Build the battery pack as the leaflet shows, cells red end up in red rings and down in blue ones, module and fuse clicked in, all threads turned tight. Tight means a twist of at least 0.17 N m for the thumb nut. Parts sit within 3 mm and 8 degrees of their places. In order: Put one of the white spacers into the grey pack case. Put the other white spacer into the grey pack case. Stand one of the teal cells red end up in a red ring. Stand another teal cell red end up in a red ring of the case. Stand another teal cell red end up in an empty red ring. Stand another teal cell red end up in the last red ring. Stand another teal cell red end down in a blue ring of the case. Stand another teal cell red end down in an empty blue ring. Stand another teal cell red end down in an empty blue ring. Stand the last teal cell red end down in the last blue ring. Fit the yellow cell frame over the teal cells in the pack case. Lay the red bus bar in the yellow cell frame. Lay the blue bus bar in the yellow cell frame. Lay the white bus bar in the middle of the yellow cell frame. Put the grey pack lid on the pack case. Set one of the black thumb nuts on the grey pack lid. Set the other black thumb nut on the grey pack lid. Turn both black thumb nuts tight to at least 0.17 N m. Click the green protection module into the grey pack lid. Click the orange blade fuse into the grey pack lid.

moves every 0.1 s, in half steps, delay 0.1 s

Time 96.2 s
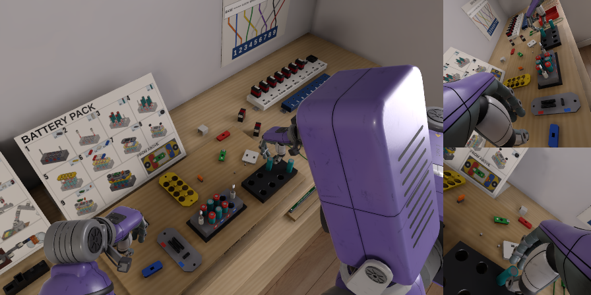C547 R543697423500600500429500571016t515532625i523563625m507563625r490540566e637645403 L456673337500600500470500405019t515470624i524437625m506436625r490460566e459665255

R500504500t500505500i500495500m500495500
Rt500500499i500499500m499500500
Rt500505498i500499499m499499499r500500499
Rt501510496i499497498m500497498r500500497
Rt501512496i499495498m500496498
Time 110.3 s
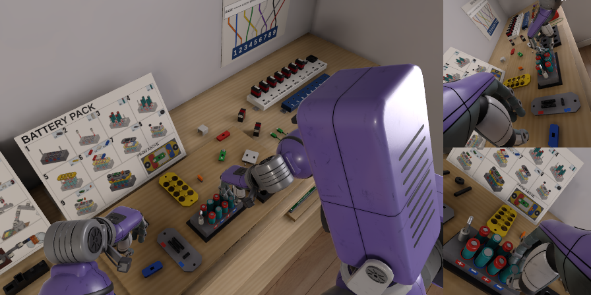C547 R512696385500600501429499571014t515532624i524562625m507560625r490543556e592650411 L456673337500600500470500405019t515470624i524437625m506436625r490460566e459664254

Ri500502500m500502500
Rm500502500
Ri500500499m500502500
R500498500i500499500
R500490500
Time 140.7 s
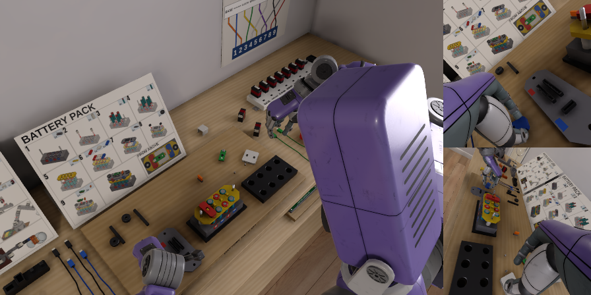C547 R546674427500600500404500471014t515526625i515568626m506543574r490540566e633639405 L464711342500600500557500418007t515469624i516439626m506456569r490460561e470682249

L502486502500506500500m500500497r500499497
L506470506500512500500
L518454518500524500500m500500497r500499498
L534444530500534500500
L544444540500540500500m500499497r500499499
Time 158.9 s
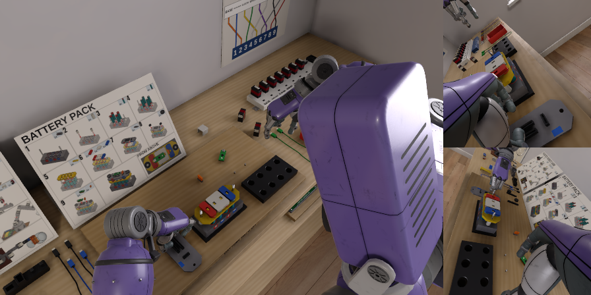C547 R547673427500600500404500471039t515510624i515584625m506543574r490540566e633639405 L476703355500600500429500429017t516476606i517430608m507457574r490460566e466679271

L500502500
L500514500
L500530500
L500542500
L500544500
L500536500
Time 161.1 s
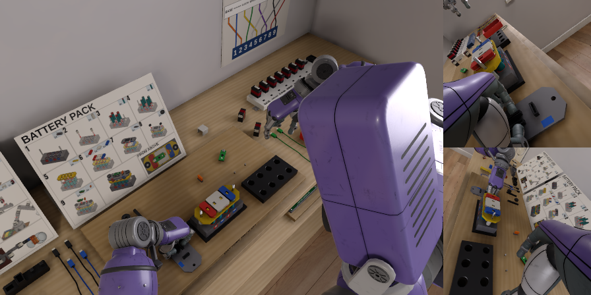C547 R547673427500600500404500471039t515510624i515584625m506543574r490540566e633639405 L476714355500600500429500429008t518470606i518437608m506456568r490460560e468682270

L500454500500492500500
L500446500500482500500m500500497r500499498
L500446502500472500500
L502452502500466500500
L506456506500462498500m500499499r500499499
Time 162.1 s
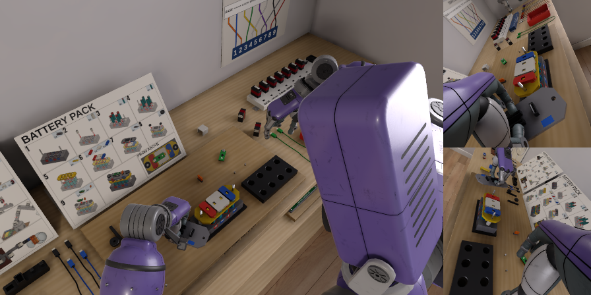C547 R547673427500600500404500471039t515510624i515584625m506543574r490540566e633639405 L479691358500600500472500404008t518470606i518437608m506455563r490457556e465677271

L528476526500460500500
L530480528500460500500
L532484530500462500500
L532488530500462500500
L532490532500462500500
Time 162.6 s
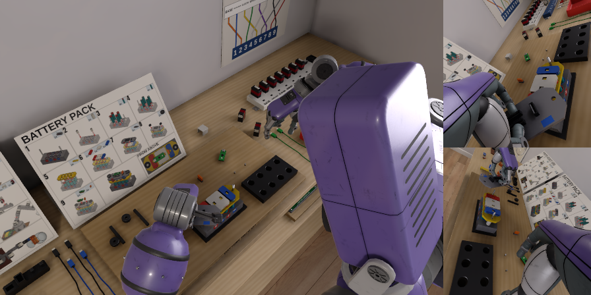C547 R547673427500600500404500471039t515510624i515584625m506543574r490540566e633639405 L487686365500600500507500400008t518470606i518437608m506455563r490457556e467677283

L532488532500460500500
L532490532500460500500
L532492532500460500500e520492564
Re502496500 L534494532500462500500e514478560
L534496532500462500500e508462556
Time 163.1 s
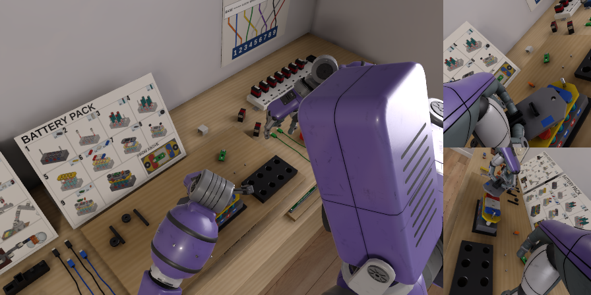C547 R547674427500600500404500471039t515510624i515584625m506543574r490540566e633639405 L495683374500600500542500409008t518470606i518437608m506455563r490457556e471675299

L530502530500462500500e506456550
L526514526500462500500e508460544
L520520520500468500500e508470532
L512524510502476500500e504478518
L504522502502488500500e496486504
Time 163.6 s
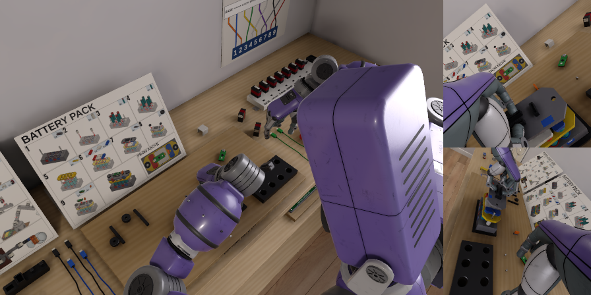C547 R547673427500600500404500471039t515510624i515584625m506543574r490540566e633639405 L502686380500600500568500427008t518470606i518437608m506455563r490457556e473666309

L500518500500496500500e494492498
Le496494498
L500504500
hold
hold
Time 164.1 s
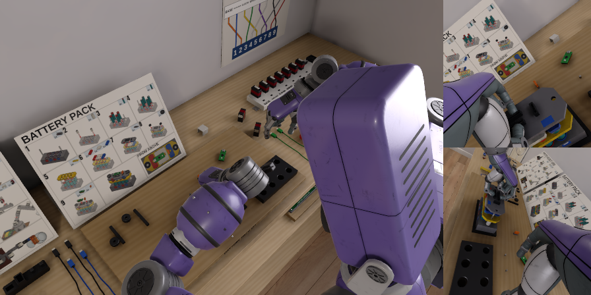C547 R547673427500600500404500471039t515510624i515584625m506543574r490540566e633639405 L502689381500600500571500429008t518470606i518437608m506455563r490457556e472665309

hold
L498502500502500502500
L498506498506500504500
L500510498
L500510500
L500508500
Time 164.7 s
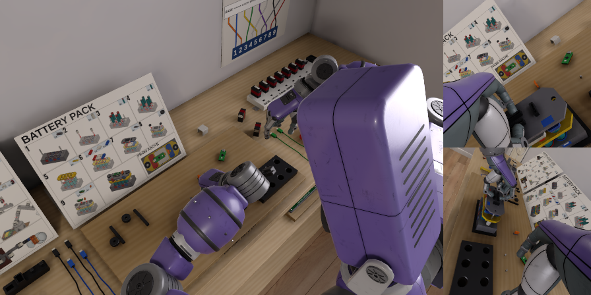C547 R547673427500600500404500471039t515510624i515584625m506543574r490540566e633639405 L502690380498600503570503429008t518470606i518437608m506455563r490457556e472666307

L500508500
L500510500
L500512500
L500512500
L500510500
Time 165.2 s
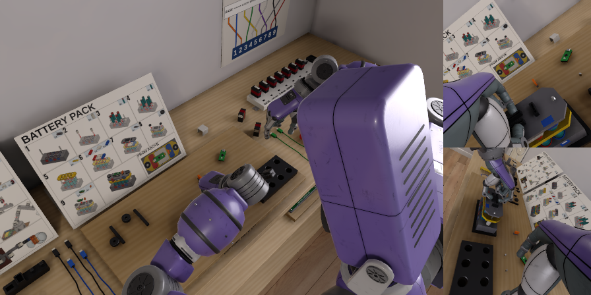C547 R547673427500600500404500471039t515510624i515584625m506543574r490540566e633639405 L502693380498600503570503429008t518470606i518437608m506455563r490457556e472667307

L500508500
Lt500496498i501507497
L500502500t500499499i500502499
L500502500t500501500i500499500
Lt500502500
Lt500503500i500498500
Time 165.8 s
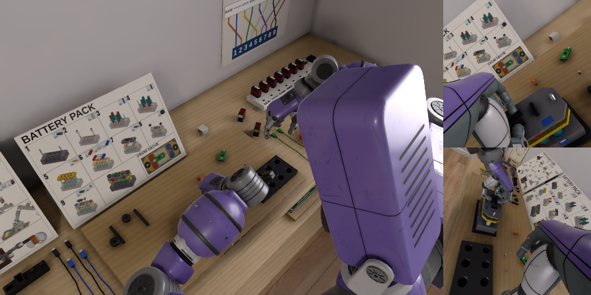C547 R547673427500600500404500471039t515510624i515584625m506543574r490540566e633639405 L502695381498600503570503429009t518470606i518436608m506455563r490457556e472668306

Lt500503500i500497500
Lt499505501i499494500m500500502r500501502
Lt499505501i499494500m500501506r500501505
L500498500t499505500r500501505
L500490500i500499500m500500506r500501506
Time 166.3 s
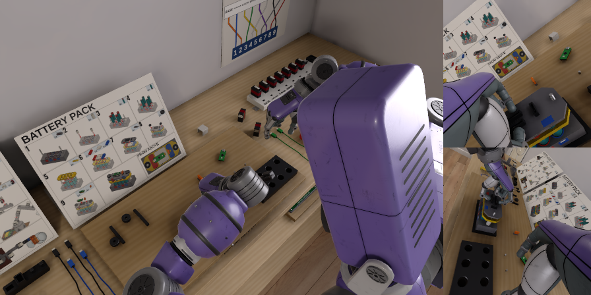C547 R547673427500600500404500471039t515510624i515584625m506543574r490540566e633639405 L502695380498600503570503429018t517476606i517430608m506456567r490458559e472668306

L500478500t500505500i500498500m500500506r500501505
L500464500t499508501i499492499r500501504
L500458500t499506502i499492501e492464510
L500462500r500500501e488458508
L500474500e490464506
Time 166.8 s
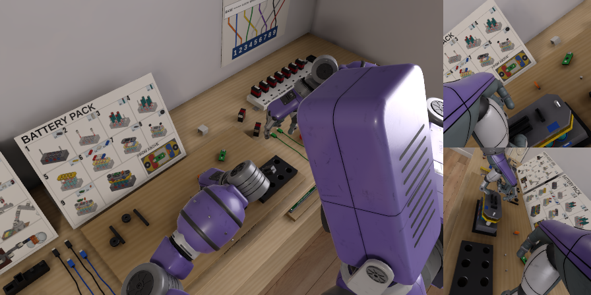C547 R547673427500600500404500471039t515510624i515584625m506543574r490540566e633639405 L501687380498600503570503429031t516485608i516422608m506456574r490460565e471662308

L500488500
hold
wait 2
Lt500501501i500499502m500500501
Lt501505507i500493509m499499512
Lt501513514i502483515m498486535
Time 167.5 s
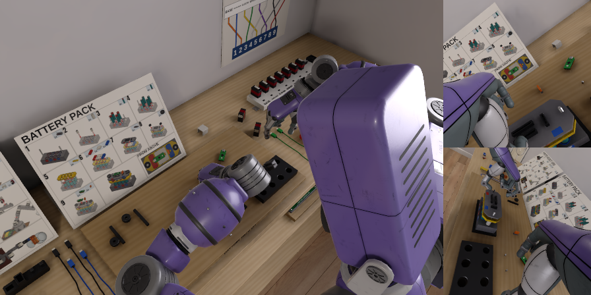C547 R547673427500600500404500471039t515510624i515584625m506543574r490540566e633639405 L501685380498600503570503429032t516485608i516421609m506456574r490460566e470660309

Lt500521513i505478512m499463546
Lt498521507i507484505m501443536
Lt501514501i506493500m502454515
Lt499506500i503498500m501473502
hold
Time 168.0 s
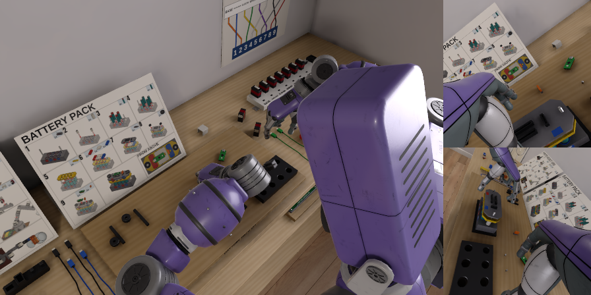C547 R547673427500600500404500471039t515510624i515584625m506543574r490540566e633639405 L501685380498600503570503429096t516511623i522395625m506404626r490460566e470660309

hold
hold
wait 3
L496486500t500490502i500508501m500505500e494478500
L490474498500498500500t500485502i500513501m500510500e486458498
L466474488500494500500t500485501i500513501m500511500e472448478
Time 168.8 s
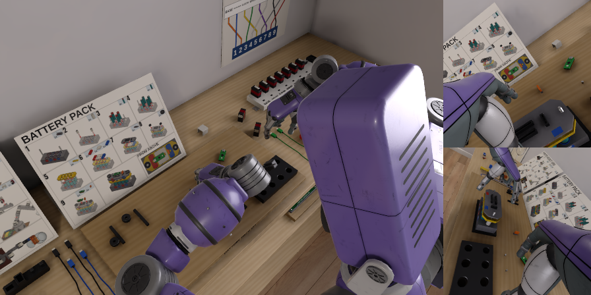C547 R547673427500600500404500471039t515510624i515584625m506543574r490540566e633639405 L501684380498600503570503429096t515510624i523397625m506395626r490460566e470658309

L438484480498492498500t500490500i501511500m500511500e464460458
L414500472498490498500t500491500i500511500m500511500e460482438
L400520468498488498500t500488500i500510500m500512500e464504428
L396532466500488500500t500489500i500511500m500512500e468512422
L398534466500488500500t500491500i500511500m500512500
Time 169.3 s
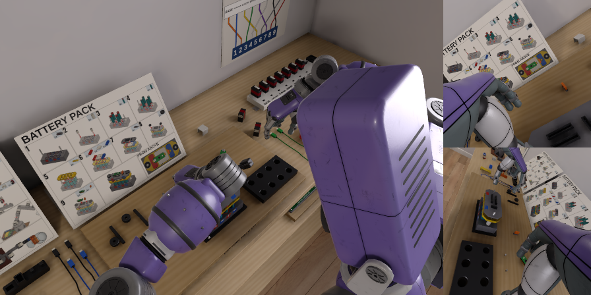C547 R547673427500600500404500471039t515510624i515584625m506543574r490540566e633639405 L482683374499600501576502435055t515487625i523419626m506416626r490460566e460652293

L398534466498488500500t500492500i500505500m500511500
L398534468498488500500t500498500i500504500m500506500
L394534468500488500500t500497500m500503500
L394534466500488500500t500496499i500504499m500502499
L400530468500488500500t500498500i500501500m500501500
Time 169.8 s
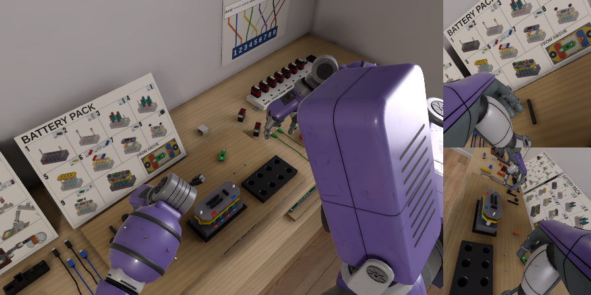C547 R547673427500600500404500471039t515510624i515584625m506543574r490540566e633639405 L455692365499600501583501444036t515479625i524428626m506428626r490460566e456655277

L408530470500488500500
L426524476500492500500t500501500i500499500
L444518482500494500500
L464512488500496500500
L478508492
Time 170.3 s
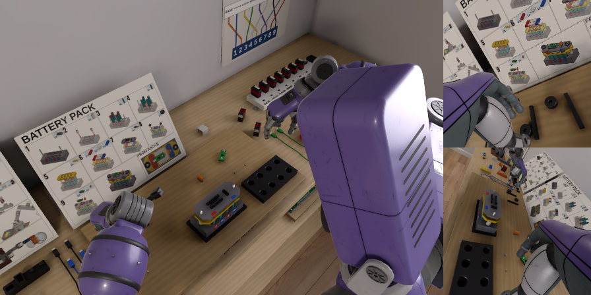C547 R547673427500600500404500471039t515510624i515584625m506543574r490540566e633639405 L435698358500600500587500451034t515478624i524429625m506429626r490460566e456656270

L490504496500498500500
hold
hold
hold
L500514500500502500500
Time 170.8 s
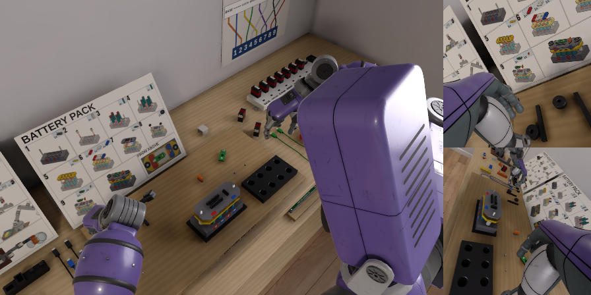C547 R547673427500600500404500471039t515510624i515584625m506543574r490540566e633639405 L433699358500600500587500451034t515478624i524429625m506429626r490460566e456657269

L500530500500504500500
L498542500500504500500
L498546500500504502500
L500538500500504500500
L502524500500502500500t500497500i500502500m500503500
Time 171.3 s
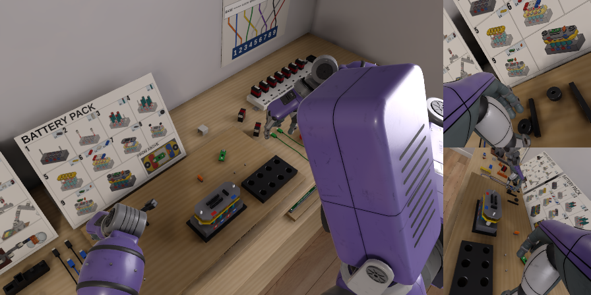C547 R547673427500600500404500471039t515510624i515584625m506543574r490540566e633639405 L433708358500600500586500448034t515478624i524429625m506429626r490460566e457661269

L500512500t500495500i500505500m500506500
L500506500t500495500
Lt500495500i500505500m500506500
Lt500496500i500505500m500506500
Lt500496500i500505500m500506500
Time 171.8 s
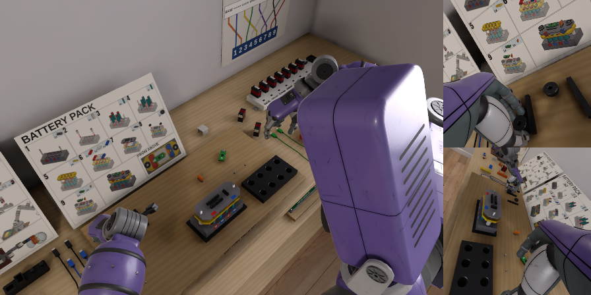C547 R547673427500600500404500471039t515510624i515584625m506543574r490540566e633639405 L433710358500600500586500448021t515472624i524435625m506436626r490460566e457661269

Lt500501500i500505500m500501499
Lt500496499i500501500m500502499
Lt501489497i499502499m500504498r500500498
Lt501485496i499504498m500506498r500500497
Lt501489497i499504498r500500497
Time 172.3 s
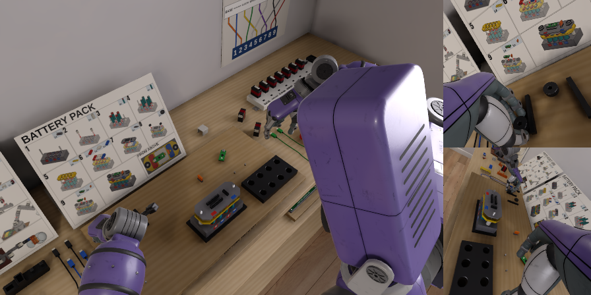C547 R547673427500600500404500471039t515510624i515584625m506543574r490540566e633639405 L433710358500600500586500448018t515470624i524437626m506438626r490460565e457661269

Li499506499r500500497
Lr500500497
L500498500
L502486502500502500500r500499497
L510470504500506500500e494482500
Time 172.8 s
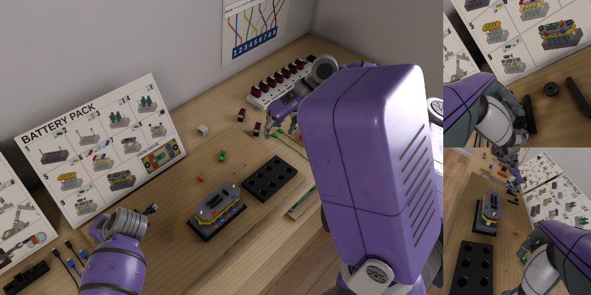C547 R547673427500600500404500471039t515510624i515584625m506543574r490540566e633639405 L434709358500600500585500448017t516470624i523437626m506439626r490459560e457661269

L534454514500512500500e494478506
L560448524500516500500r500499498e496480516
L584452536500520500500
L596460540500522500500
L602464542500524500500t500490498r500499499
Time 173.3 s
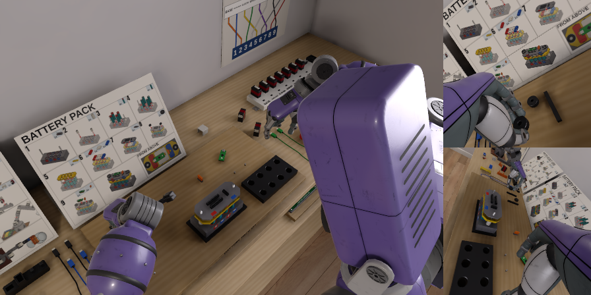C547 R547673427500600500404500471039t515510624i515584625m506543574r490540566e633639405 L449698364499600500577500436017t516470624i523437626m506439626r490458557e457657274

L602464542500524498500
L600466542500522498500e508488556
L600468542500522500500t500489497i499505498e512484562
L602468542500522500500e516486566
L600468540500522500500e520488568
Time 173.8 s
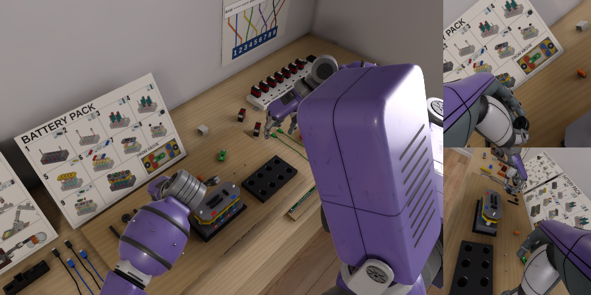C547 R547673427500600500404500471039t515510624i515584625m506543574r490540566e633639405 L476689376500600500562500422017t515470625i523437625m506439626r490457556e459655289

L600466540500522498500e524486570
L600466540500524498500
L600466542500524500500
L598472542500522500500
L590484538500520500500
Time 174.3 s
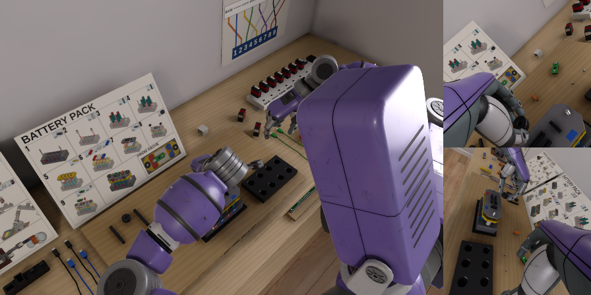C547 R547673427500600500404500471039t515510624i515584625m506543574r490540566e633639405 L502680387500600500545500411017t515470625i523437625m506439626r490457556e467651307

L578498532500518500500
L548514518500512500500e522502526
L524524510500508498500e508506508
L508526504
L502520500
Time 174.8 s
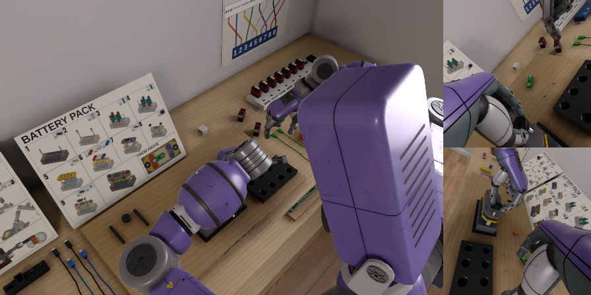C547 R547674427500600500404500471039t515510624i515584625m506543574r490540566e633639405 L513684392500600499536499407017t515470625i523437625m506439626r490457556e472652314

L500510498
hold
hold
hold
L498502502
L498506504
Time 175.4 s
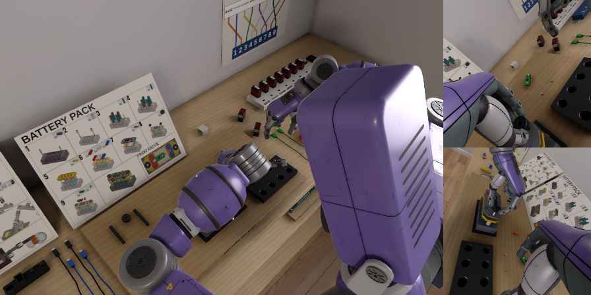C547 R547673427500600500404500471039t515510624i515584625m506543574r490540566e633639405 L513685391500600500535500407017t515470625i523437625m506439626r490457556e472653314

L498508504
L498508502
L500508500
L500510500
L500508500
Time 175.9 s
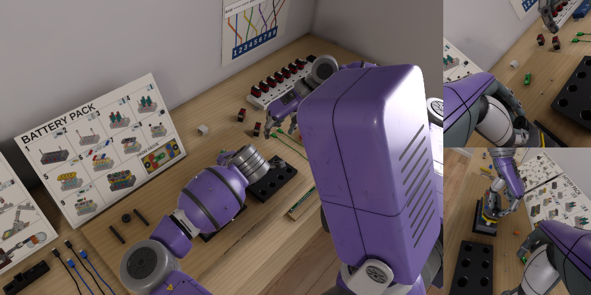C547 R547673427500600500404500471039t515510624i515584625m506543574r490540566e633639405 L513687392500600500536500407017t515470625i523437625m506439626r490457556e472654313

L500508500
L500506500
hold
hold
L500500500502510500500
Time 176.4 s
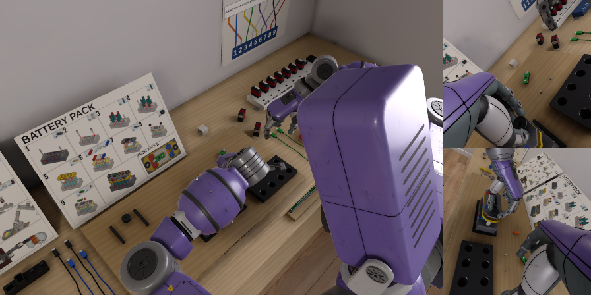C547 R547673427500600500404500471039t515510624i515584625m506543574r490540566e633639405 L513688392500600500535500407017t515471625i523438625m506439626r490457556e472655313

L502500498500520500500
L502500498500530500500
L500500498500538500500
L500500498500560500500
L498500500500582500500t500488497i500506498
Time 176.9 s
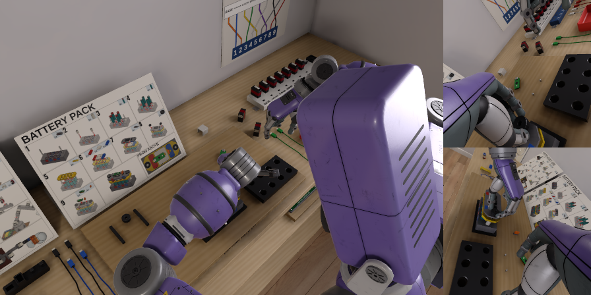C547 R547673427500600500404500471039t515510624i515584625m506543574r490540566e633639405 L513688392500600500511500401017t516470624i523437625m506439626r490457556e470655310

L498500500500596500500t500487496m500506498
L498500498500602500500t500486496i499507498m500507498
L498500500500606500500m500507497
L498500500500604498500i499508498m500508497
L496500500500604498500
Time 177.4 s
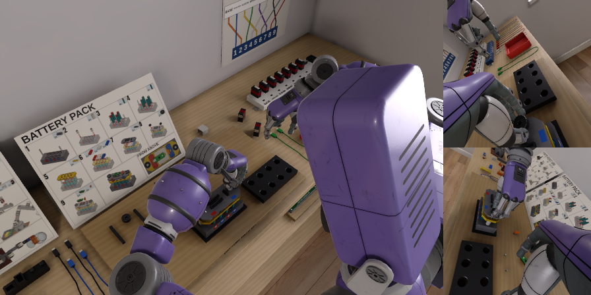C547 R547673427500600500404500471039t515510624i515584625m506543574r490540566e633639405 L513688392499600500425500434017t516469624i524436625m506438626r490457556e470655310

L498500500500598498500t499489497i499507498m500507497
L498500500498578500500t500496499i499503499m500503499
L498500498498556500500t500501500i499500500m499500500
L498500498500530502500t500501500i500499500m500499500
L498500498500512502500t500502500i500499500m500499500
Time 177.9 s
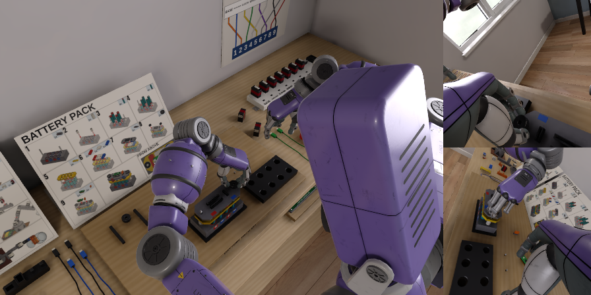C547 R547673427500600500404500471039t515510624i515584625m506543574r490540566e633639405 L513688392501600500401501489020t516470624i524435626m506436627r490457556e479653322

Lt500503500i500498500m500498500
Lt500504500i500497499m500497499
Li500497499m500497499
Lt500501500i500499500
L500490500500498500500e496488500
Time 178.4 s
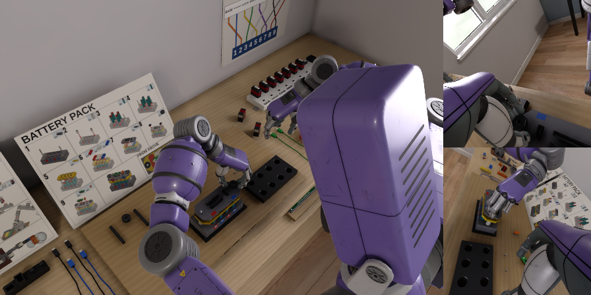C547 R547673427500600500404500471039t515510624i515584625m506543574r490540566e633639405 L512688392500600500401500490027t516474624i524431625m506432626r490457556e479653322

L498476500500496500500t500502500i500499500m500497500r500501503
L488464498500484500500t499504500i500497500m500496500r500501505
L474464494500472500500r500501505
L456476492500464500500i499499500r500501505
L446492490500462500500r500501505
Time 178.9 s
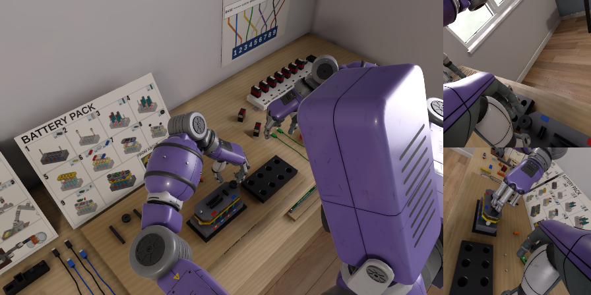C547 R547673427500600500404500471039t515510624i515584625m506543574r490540566e633639405 L509681391500600500403500476034t515477624i524429625m506428626r490458561e476650319

L444504488500462498500r500501504
L442510488500462500500
L442514488500462500500
L444514490500462500500e472506454
L444516490500462500500e474504454
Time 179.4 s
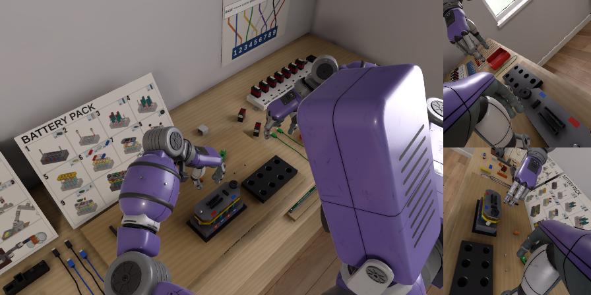C547 R547673427500600500404500471039t515510624i515584625m506543574r490540566e633639405 L494683388500600500417500444034t515478624i523429625m506428626r490459566e467652308

L444516490500462500500e476504456
L444516488500462500500e478506456
L446514488500462500500e482506458
L444516488500462500500e484504458
L442516490502462500500
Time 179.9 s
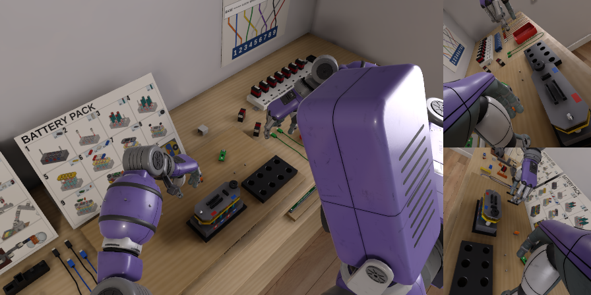C547 R547673427500600500404500471039t515510624i515584625m506543574r490540566e633639405 L480687385500600500441500419034t515478624i523429625m506428626r490459566e461653296

L444516490500462500500
L444516488500462500500
L446516488500462500500
L444514488500462502500
L444514490500462502500
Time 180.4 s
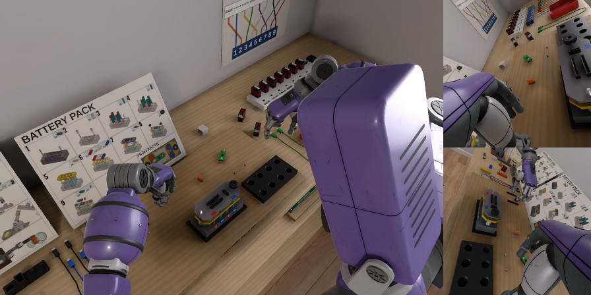C547 R547673427500600500404500471039t515510624i515584625m506543574r490540566e633639405 L463692381500600500476500403034t515478624i523429625m506428626r490459566e458654286

L444514490500464500500
L442516488500462500500
L442516490500462500500
L444516490500462502500
L444516488500462502500
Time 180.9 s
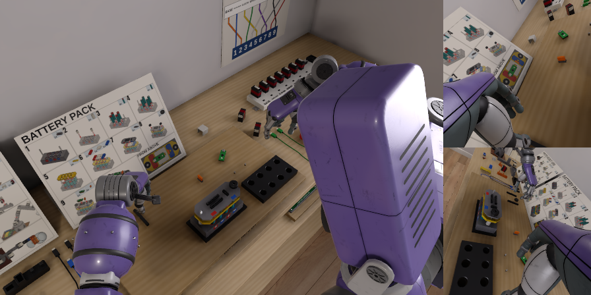C547 R547673427500600500404500471039t515510624i515584625m506543574r490540566e633639405 L449696379500600500509500400034t515478624i523429625m506428626r490459566e457655281

L448514490500464500500e496494490
L454512490500468500500
L462508492500474502500
L474508494500482502500
L488504498
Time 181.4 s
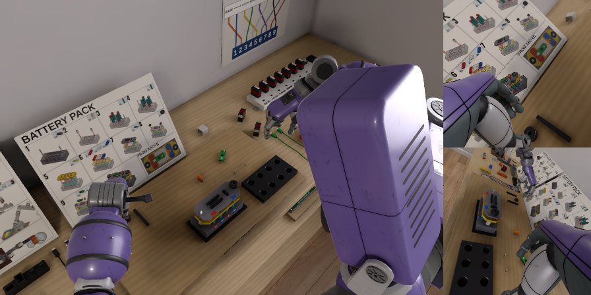C547 R547673427500600500404500471039t515510624i515584625m506543574r490540566e633639405 L438698376500600500534500406034t515478624i523429625m506428626r490459566e457655279

L496502500500498500500
hold
hold
L500516500
L500530500
L502544498
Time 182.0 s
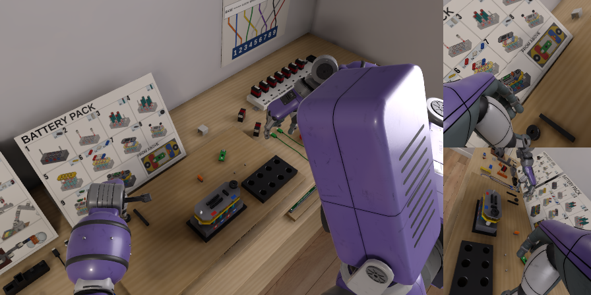C547 R547673427500600500404500471039t515510624i515584625m506543574r490540566e633639405 L437701376500600500535500406034t515478624i523429625m506428626r490459566e457656279

L502544498
L500538500
L498524500t500497500i500503500m500504499
L500514500t500495500i500505500m500506499
Li500505500
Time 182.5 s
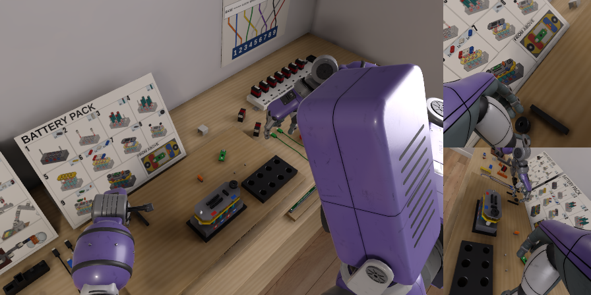C547 R547673427500600500404500471039t515510624i515584625m506543574r490540566e633639405 L437709376500600500535500406031t515476624i523430625m506430625r490459566e458660279

Lt500496500i500505500m500504500
Lt500496500i500505500m500504500
L500500500t500496500i500505500m500504500
Lt500501500i500501500m500504500
Lt500501500m500504501
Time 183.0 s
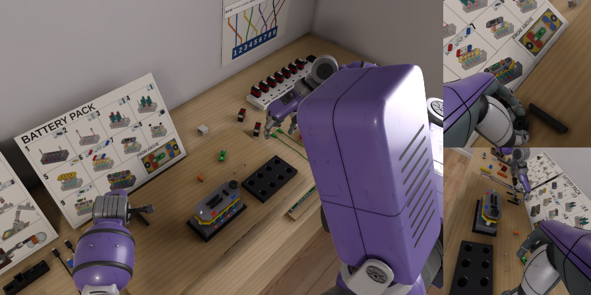C547 R547673427500600500404500471039t515510624i515584625m506543574r490540566e633639405 L437710376500600500535500406020t515472625i524437626m506437625r490459566e458660279

Lt500495499i500503499m501500500
Lt501488497i499506498m500501498r500500498
Lt501489498i500505499m500501498r500500497
Lt501490498i499505499m500504499r500500497
Li499506499m500504499r500500497
